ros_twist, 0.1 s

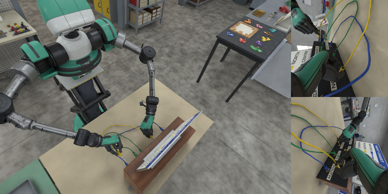R 589 -162 144, 64 0 -77, 0 100 0, 2, tips 15 35 124, 16 58 126, 7 45 64, -10 43 57, -21 41 52. L 617 63 58, 60 -1 -80, -1 100 -2, 3, tips 15 -33 124, 16 -57 126, 6 -45 64, -10 -42 58, -22 -42 52. Base. Camera 843 -329 991, -38 49 -78, 71 70 9

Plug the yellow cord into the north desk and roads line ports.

right_twist: {linear: {x: 0.000, y: 0.000, z: 0.000}, angular: {x: 0.00, y: 0.00, z: 0.00}}
right_gripper: {position: 0.000}
right_thumb: {thumb_x: 0.000, thumb_y: 0.000, thumb_z: 0.000}
right_index: {index_x: 0.000, index_y: 0.000, index_z: 0.000}
right_middle: {middle_x: 0.000, middle_y: 0.000, middle_z: 0.000}
right_ring: {ring_x: 0.000, ring_y: 0.000, ring_z: 0.000}
right_little: {little_x: 0.000, little_y: 0.000, little_z: 0.000}
left_twist: {linear: {x: 0.004, y: 0.001, z: 0.005}, angular: {x: 0.00, y: 0.00, z: 0.00}}
left_gripper: {position: 0.000}
left_thumb: {thumb_x: 0.000, thumb_y: 0.000, thumb_z: 0.000}
left_index: {index_x: 0.000, index_y: 0.000, index_z: 0.000}
left_middle: {middle_x: 0.000, middle_y: 0.000, middle_z: 0.000}
left_ring: {ring_x: 0.000, ring_y: 0.000, ring_z: 0.000}
left_little: {little_x: 0.000, little_y: 0.000, little_z: 0.000}
cmd_vel: {linear: {x: 0.000, y: 0.000}, angular: {z: 0.00}}
